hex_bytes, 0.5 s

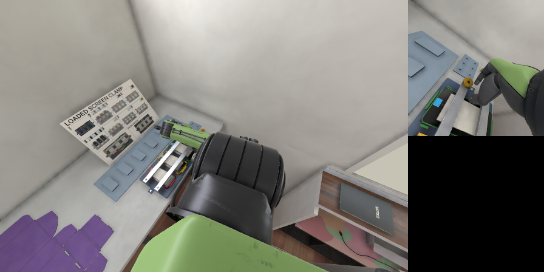R -113 713 531, 1 100 1, 52 -1 85, 17, tips 16 25 124, 15 69 125, 6 44 74, -10 40 66. Base. Head -68 53. Camera 781, 0 79 61, 100 0 0

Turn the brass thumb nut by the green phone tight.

9DF8977F185C8537F0D3D80080080080482A8058008008008008008007FA8007FE800800
